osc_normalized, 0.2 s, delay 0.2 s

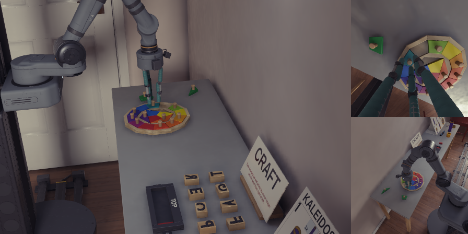R 504 12 48, 0 0 -100, 98 -22 0, 30. Base. Camera 357 -1818 872, 11 89 -44, 99 -15 -4

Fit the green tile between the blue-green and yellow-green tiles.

[-0.050, 0.266, 0.025, -0.002, 0.009, -0.061, 0.54, 0.000, 0.000, 0.000]
